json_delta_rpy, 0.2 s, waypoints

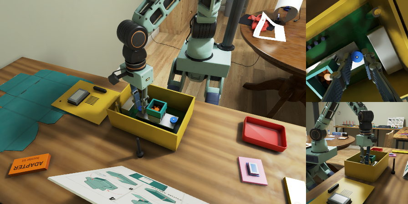R 487 -155 61, 0 0 -100, -38 -92 0, 26. Base. Camera 905 56 545, -66 -25 -71, -32 95 -4

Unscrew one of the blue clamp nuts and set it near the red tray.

{"arm": {"position": {"x": -0.3, "y": 0.0, "z": 0.0}, "rotation": {"roll": 0.0, "pitch": 0.0, "yaw": 26.6}, "grip": 0.00}, "base": {"forward": -0.1, "left": 0.0, "turn_left": 0.0}}
